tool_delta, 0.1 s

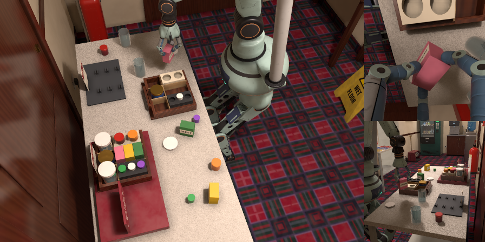R -59 1112 1140, 0 100 -2, -93 1 36, 45, tips 0 -14 143, 35 17 146, -35 17 146. Base. Camera 1260, 0 83 55, 100 0 0

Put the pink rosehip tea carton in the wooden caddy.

R554476494501503469485t500502499i486496497m514497497 B500500500
